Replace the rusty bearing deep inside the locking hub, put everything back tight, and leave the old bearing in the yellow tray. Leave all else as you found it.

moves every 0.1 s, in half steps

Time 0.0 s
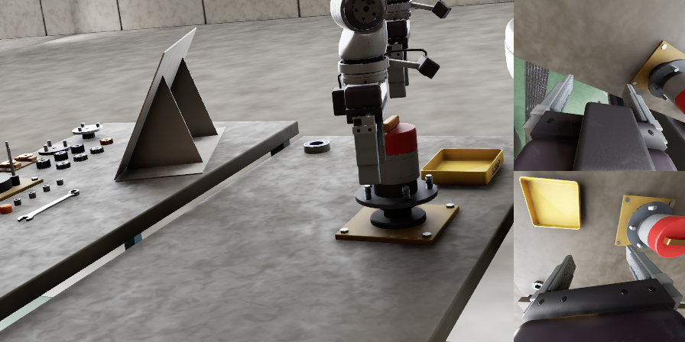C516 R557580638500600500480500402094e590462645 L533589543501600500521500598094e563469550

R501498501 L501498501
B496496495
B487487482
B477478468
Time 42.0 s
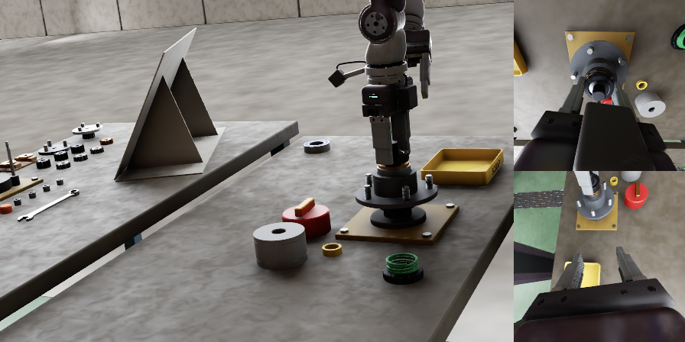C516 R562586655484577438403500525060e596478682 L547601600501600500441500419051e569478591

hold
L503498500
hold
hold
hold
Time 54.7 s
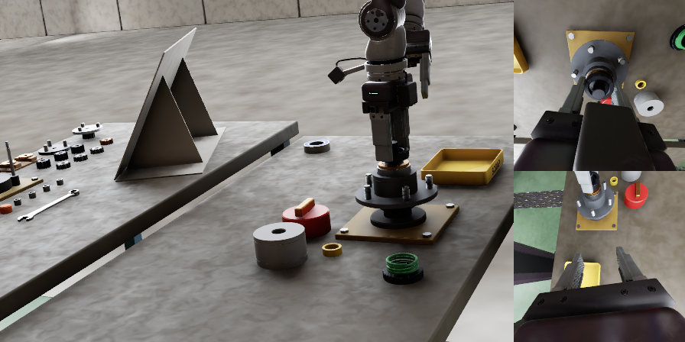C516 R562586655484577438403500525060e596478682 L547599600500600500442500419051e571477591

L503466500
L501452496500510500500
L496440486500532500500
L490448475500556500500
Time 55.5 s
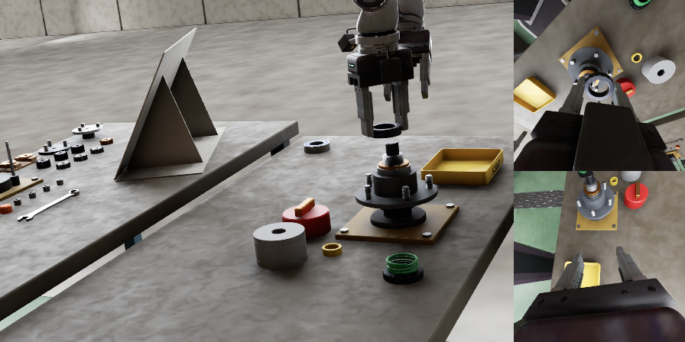C516 R562586655484577438403500525060e596478682 L543587592500600500403500477051e575468583

L483508456500600500500
L483508456499598501500
L483508456499600501500
L485506457499600501500
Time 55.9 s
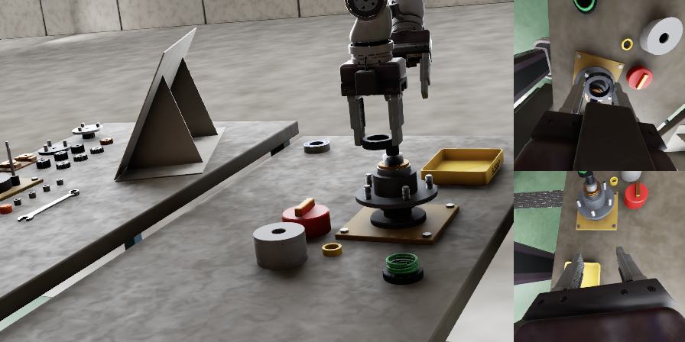C516 R562586655484577438403500525060e596478682 L540590583500600501412500547051e572470577

L483506456497600500500
L482508457497598500500
L483510459499598501500
L483526459499598501500
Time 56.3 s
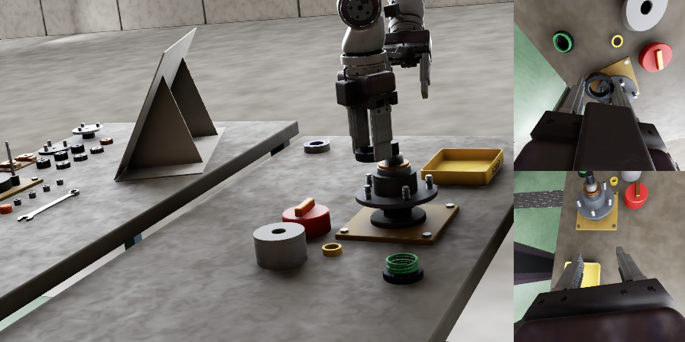C516 R562586655484577438403500525060e596478682 L536592574500600500464500593051e569473572

L485550460499594501500
L486576464499584501500
L491594474499560501500
L495600485499538501500
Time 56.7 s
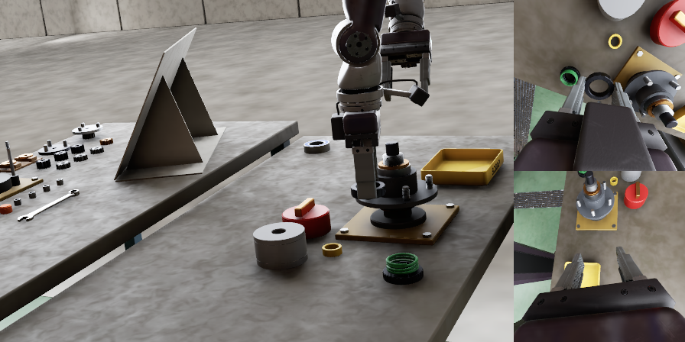C516 R562586655484577438403500525060e596478682 L532606566500600501521499598051e560484567

L499600492499522501500
L501586496499510501500
L503568500
L501550501
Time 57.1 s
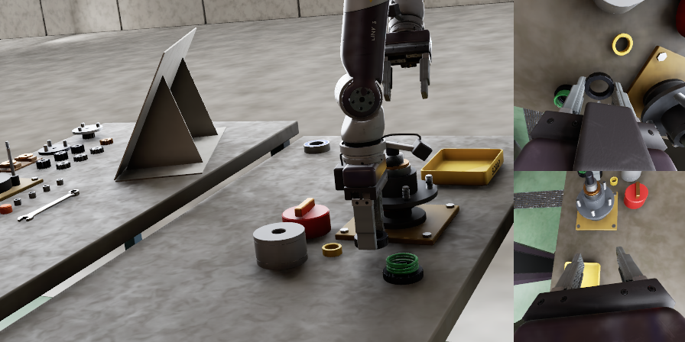C516 R562586655484577438403500525060e596478682 L532625565501600500531500595051e552500566

L501532501
L501520501
hold
hold
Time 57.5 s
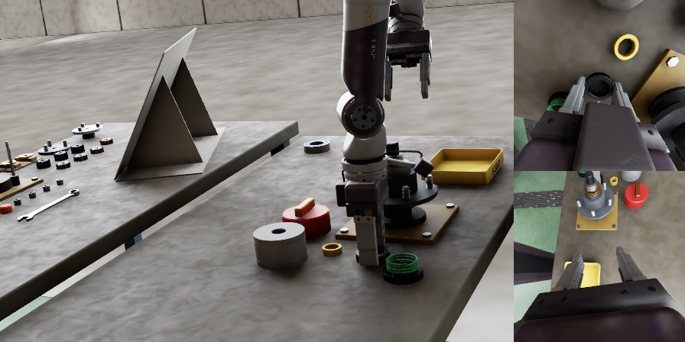C516 R562586655484577438403500525060e596478682 L532630565500600500531500595051e551505566

L501500501500500500517
hold
hold
hold
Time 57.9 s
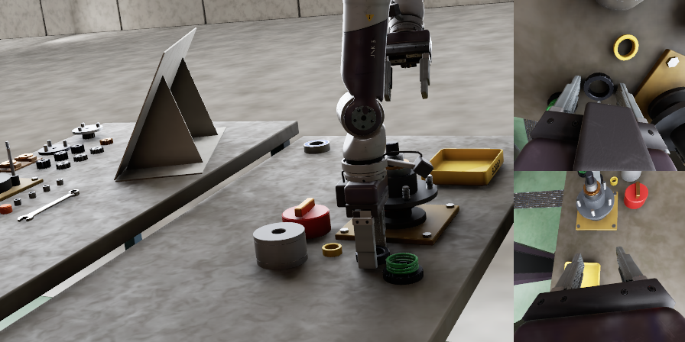C516 R561586655484577438403500525060e596478682 L532630565500600500531500595068e551505566

L503494500
L503482500
L503462500
L501436501
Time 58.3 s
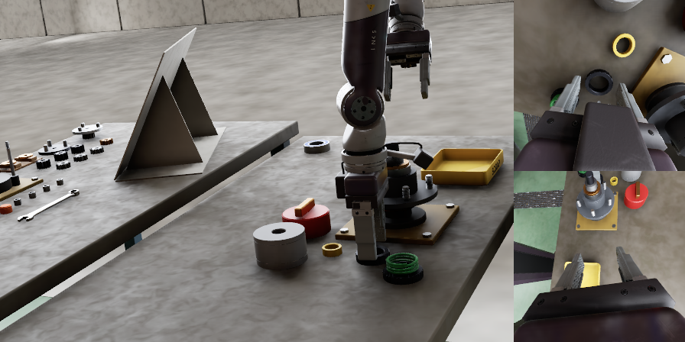C516 R561586655484577438403500525060e596478682 L532625565500600500531500595068e552502566

L503412503500502500500
L505398510500504500500
L512398519500506500500
L519402536500506500500
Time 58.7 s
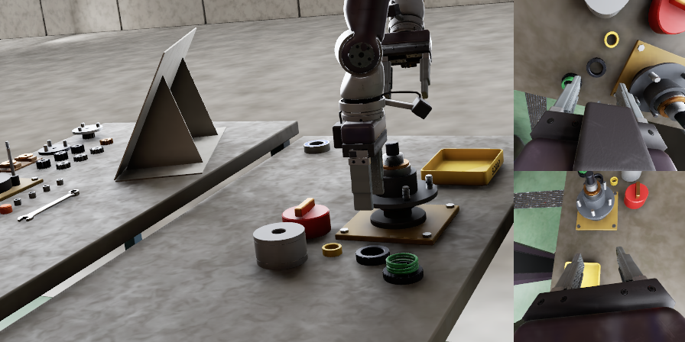C516 R562586655484577438403500525060e596478682 L533605568499600500534500594068e559485568

L526412552501506499511
L533430572501508499500
L539450585501510499500
L543466594500510497500
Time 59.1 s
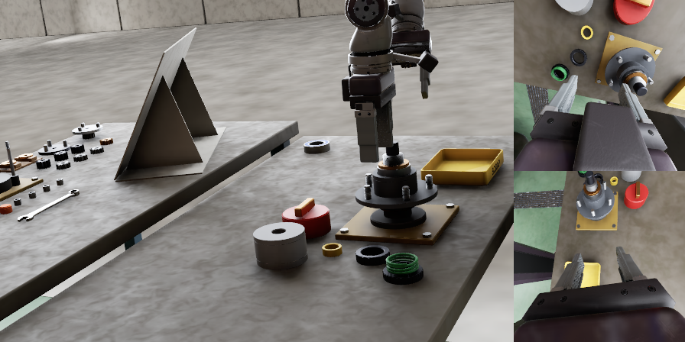C516 R562586655484577438403500525060e596478682 L540592583499600500539500592079e570472577

L543478597501510499500
L539502588501508499500
L536528574501506499500
L521552545
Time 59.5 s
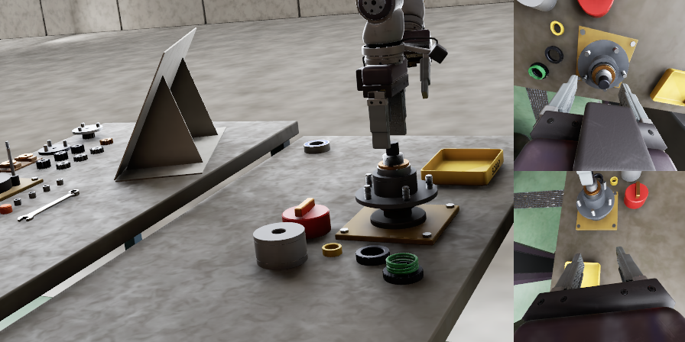C516 R562586655484577438403500525060e596478682 L547594600500600499544501590079e574472588

L510566516
L503562503
L503548500
L503534500
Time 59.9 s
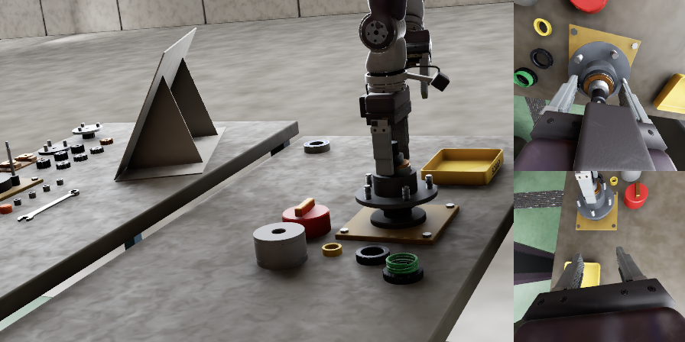C516 R561586655484577438403500525060e596478682 L547605601500600500544500590079e568481592

L504530498
L501528499
L501524499
L501514499
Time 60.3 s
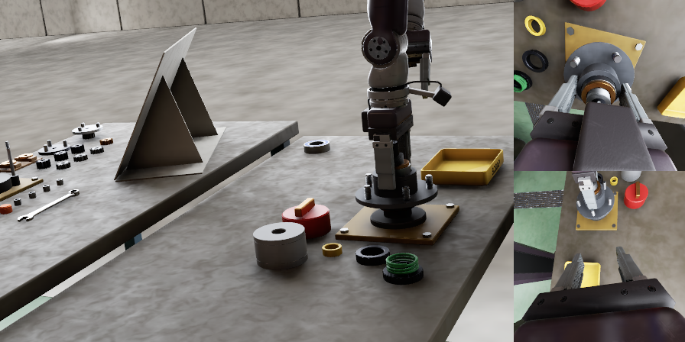C516 R562586655484577438403500525060e596478682 L548611601500600500544500590079e565486593

hold
L503500500
L503498500500502500484
hold
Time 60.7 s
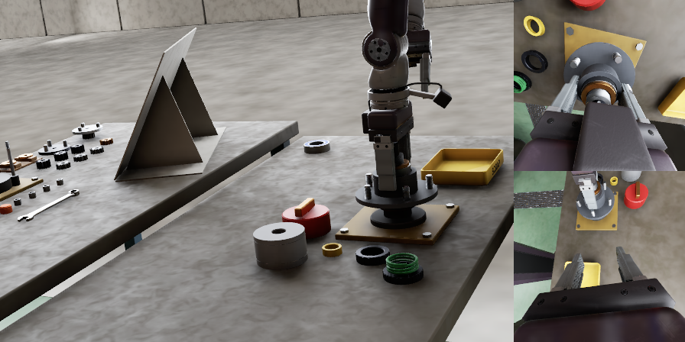C516 R562586655484577438403500525060e596478682 L548612601500600500544500590074e565487593

hold
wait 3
L500492500
L500484500
L500472500
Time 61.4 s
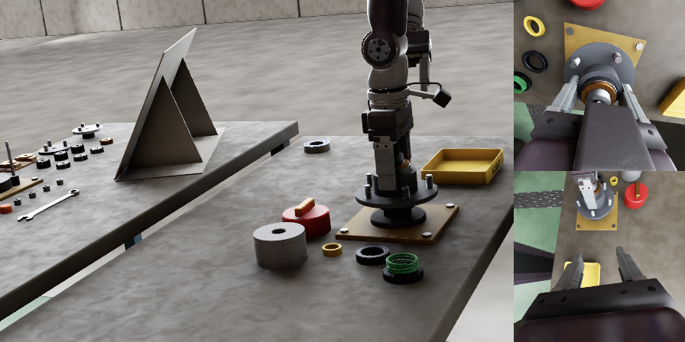C516 R561586655484577438403500525060e596478682 L547611601501600500545500590074e565487593

L501456501
L503436500
L503410500
L501398501
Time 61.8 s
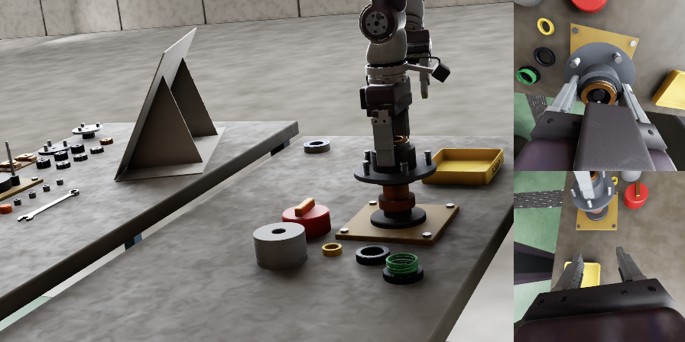C516 R561586655484577438403500525060e596477682 L548598601501600500545500590074e570478591

L500398500
L498404496
L492408488
L476434460
